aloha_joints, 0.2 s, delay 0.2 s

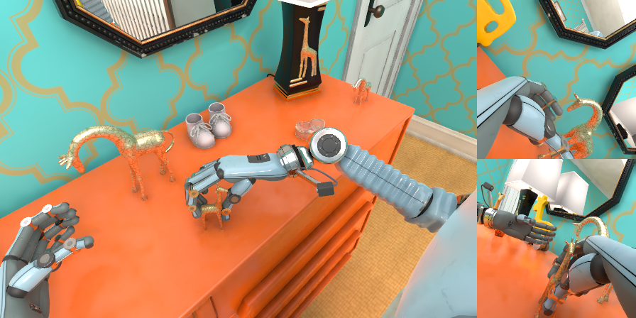R joints 4 15 -13 118 64 -55 -26, 421 37 903, 0 51 -86, 63 67 40, 37, tips 16 65 127, 26 119 128, 6 117 128, -12 109 123, -28 112 106. L joints 2 24 20 94 112 -56 16, 500 247 983, 4 -99 14, -100 -4 3, 70, tips 16 -46 128, 25 -132 127, 6 -132 127, -11 -133 123, -27 -136 106. Torso joints 409. Camera 122 201 1358, 57 -45 -69, -67 -74 -7
[0.030, 0.411, 0.357, 1.645, 1.947, -0.974, 0.276, 0.65, 0.016, -0.046, 0.128, 0.025, -0.132, 0.127, 0.006, -0.132, 0.127, -0.011, -0.133, 0.123, -0.027, -0.136, 0.106, 0.071, 0.255, -0.232, 2.052, 1.109, -0.959, -0.459, 0.34, 0.016, 0.065, 0.127, 0.026, 0.119, 0.128, 0.006, 0.117, 0.128, -0.012, 0.109, 0.123, -0.028, 0.112, 0.106, 0.409]

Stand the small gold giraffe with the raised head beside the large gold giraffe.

[0.030, 0.411, 0.357, 1.646, 1.947, -0.974, 0.277, 0.65, 0.016, -0.046, 0.128, 0.025, -0.132, 0.127, 0.006, -0.133, 0.127, -0.011, -0.133, 0.123, -0.028, -0.136, 0.106, 0.070, 0.255, -0.233, 2.050, 1.108, -0.959, -0.460, 0.71, 0.016, 0.043, 0.128, 0.024, 0.138, 0.127, 0.006, 0.132, 0.127, -0.012, 0.131, 0.123, -0.028, 0.134, 0.106, 0.409]
